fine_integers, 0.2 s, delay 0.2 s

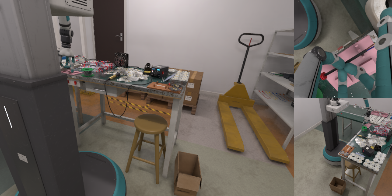R 420 390 790, -14 7 -99, 99 2 -14, 2, tips 0 -8 132, 97 -31 142, 6 7 134, -6 7 133, -89 -29 145. Base. Camera -391 -547 1047, 87 30 -39, 35 -93 6
42014,39010,79047,-20942,-21349,651,155,0,-786,13225,9711,-3149,14191,630,669,13369,-608,701,13293,-8928,-2881,14527,0,0,0

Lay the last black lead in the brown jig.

42110,37632,84560,-20940,-21352,649,0,0,-639,13129,10289,-3373,13742,230,369,13069,-308,451,13043,-9536,-3093,14163,-3,-13,0
